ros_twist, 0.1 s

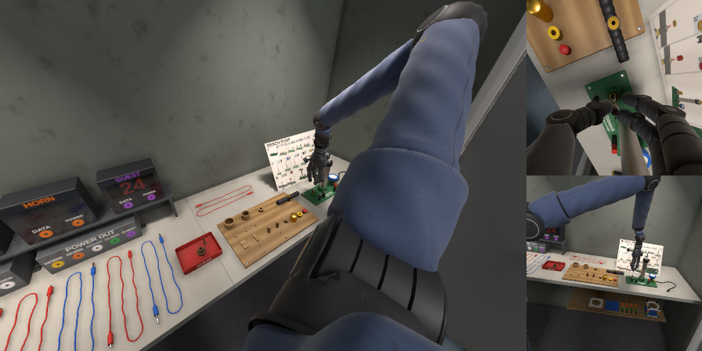R 319 -950 104, 0 -1 -100, 69 -72 1, 10, tips 0 -14 174, 15 22 178, -15 15 175. Base. Head -57 33. Camera 100 -85 701, 45 -70 -55, -84 -54 0

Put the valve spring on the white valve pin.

twist: {linear: {x: 0.001, y: -0.001, z: -0.074}, angular: {x: 0.00, y: 0.00, z: 0.00}}
gripper: {position: 0.000}
thumb: {thumb_x: 0.000, thumb_y: 0.000, thumb_z: 0.000}
index: {index_x: 0.000, index_y: 0.000, index_z: 0.000}
middle: {middle_x: 0.000, middle_y: 0.000, middle_z: 0.000}
cmd_vel: {linear: {x: 0.000, y: 0.000}, angular: {z: 0.00}}
head: {pan: 0.00, tilt: 0.00}
